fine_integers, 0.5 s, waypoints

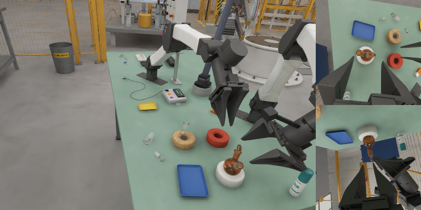R 384 269 147, 59 61 -52, -73 68 -4, 24. L 428 358 129, 23 -49 -84, -78 -60 14, 75. Camera 909 402 500, -68 -51 -53, -63 77 6
38356,26883,14711,-8798,19662,4460,2424,42805,35783,12860,24529,-11473,6115,7500

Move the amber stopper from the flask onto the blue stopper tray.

38870,28104,13202,-8277,18800,4772,2427,43804,35718,9927,24530,-11474,6116,7500
